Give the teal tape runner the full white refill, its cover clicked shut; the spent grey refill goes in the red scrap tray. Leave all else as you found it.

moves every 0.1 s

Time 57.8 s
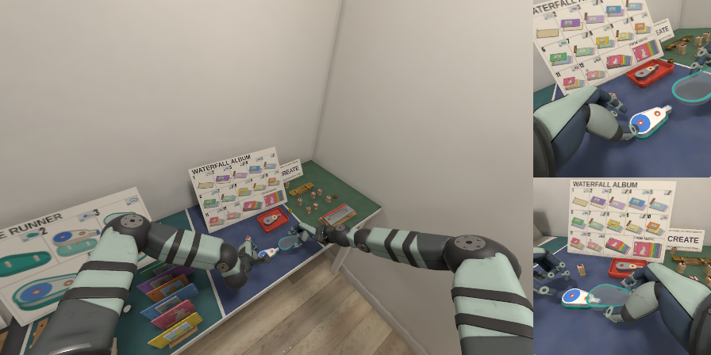C539 R523657348430569480471500596025t513510605i512557606m505537553r492536547e598582289 L493664336550583525544501410014t513480604i512443606m506463562r492466556e424585304

R471505494500494503500e484511510 L487495493501499497500t500497500i500505500e485492495
R471504494500495503500 L493496496t500497500i500502500
R472506493500495503500 Li501505499
R473504495501495503500 Lt501493498i502508497m500500498r500500498
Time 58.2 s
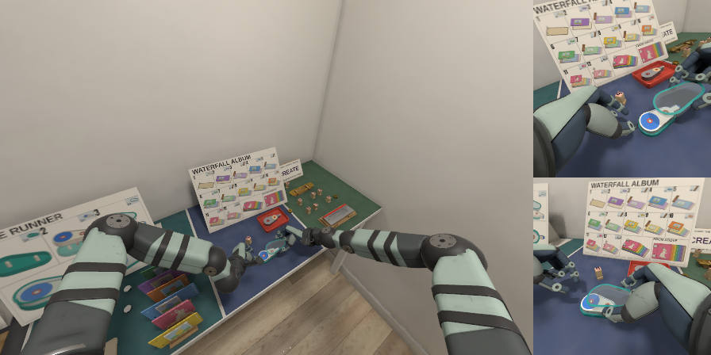C539 R510660346429566474464498593025t513510605i512557606m505537553r492536547e592587293 L489663334552581526545500411006t512475605i513448606m506463563r492466556e420583303

R479507495500496502500 L500499499t500499500i500499500m499500500r500499500
R486507497500497501500 Li499497501r500500501
R493506497 Lm500500501r500500501
R498503498
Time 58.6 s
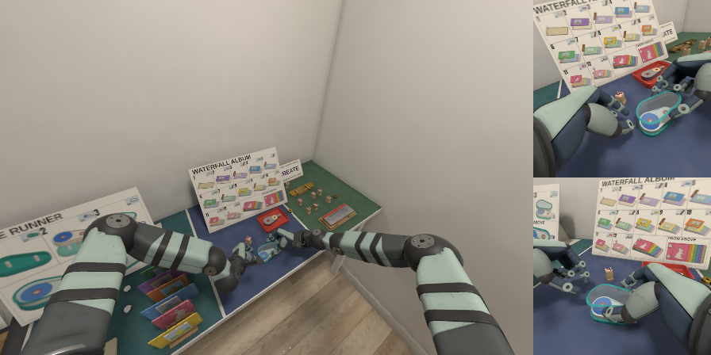C539 R504663344429564470459498591025t513510605i512557606m505537553r492536547e587591295 L489663334552581526545500411005t513473604i513448606m505463562r492466556e420583302

hold
hold
R500500499
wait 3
R500501499
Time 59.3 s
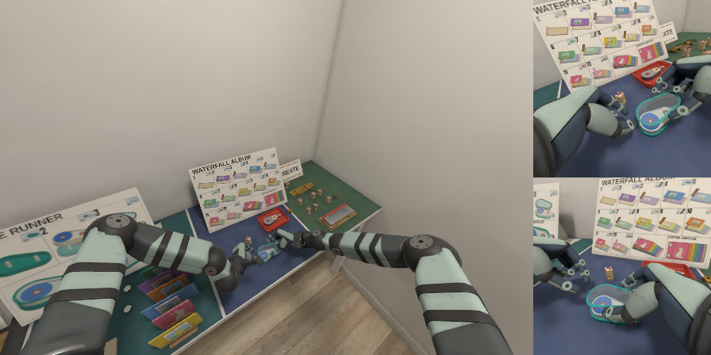C539 R504664344429564470459498591025t513510605i512557606m505537553r492536547e586591295 L489663334552581526545500411005t513474605i513448606m505463562r492466556e419583303

R499502498501499500500
R498504498501498500500
R498506498501498501500
R498506498
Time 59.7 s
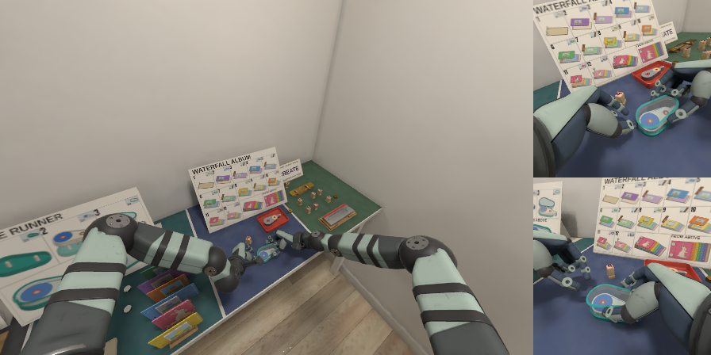C539 R503666344430564469457496590025t513510605i512557606m505537553r492536547e585593296 L489663334552581526545500411005t513474605i513448606m505463562r492466556e419583303

R499506499
R500507499
R501507499501500499500
R501506499502500497500
